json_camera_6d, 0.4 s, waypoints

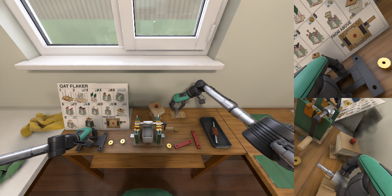R 205 74 687, -1 72 69, -99 -9 8, 25, tips 15 28 124, 23 68 125, 5 67 125, -10 41 58, -22 41 53. L -318 248 573, 1 73 68, 0 68 -73, 49, tips 15 -15 124, 24 -79 126, 6 -79 125, -10 -43 56, -22 -42 51. Head 0 38. Camera 585, 0 -75 -66
{"right": {"position": [0.205, 0.074, 0.687], "rotation": [-0.122, 0.685, -0.718, -0.992, -0.090, 0.083], "gripper": 0.025, "thumb": [0.015, 0.028, 0.124], "index": [0.023, 0.068, 0.125], "middle": [0.005, 0.067, 0.125], "ring": [-0.010, 0.041, 0.058], "little": [-0.022, 0.041, 0.053]}, "left": {"position": [-0.318, 0.248, 0.573], "rotation": [1.000, -0.007, -0.002, 0.003, 0.680, -0.733], "gripper": 0.049, "thumb": [0.015, -0.015, 0.124], "index": [0.024, -0.079, 0.126], "middle": [0.006, -0.079, 0.125], "ring": [-0.010, -0.043, 0.056], "little": [-0.022, -0.042, 0.051]}, "head": [0.000, 0.664]}

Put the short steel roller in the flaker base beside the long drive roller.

{"right": {"position": [0.197, 0.046, 0.625], "rotation": [-0.381, 0.704, -0.600, -0.919, -0.359, 0.164], "gripper": 0.010, "thumb": [0.018, 0.057, 0.112], "index": [0.022, 0.054, 0.120], "middle": [0.005, 0.050, 0.119], "ring": [-0.010, 0.042, 0.056], "little": [-0.022, 0.042, 0.051]}, "left": {"position": [-0.318, 0.248, 0.572], "rotation": [1.000, -0.006, -0.001, 0.003, 0.680, -0.733], "gripper": 0.034, "thumb": [0.016, -0.038, 0.120], "index": [0.023, -0.068, 0.124], "middle": [0.006, -0.067, 0.122], "ring": [-0.010, -0.043, 0.056], "little": [-0.021, -0.042, 0.051]}, "head": [-0.001, 0.665]}
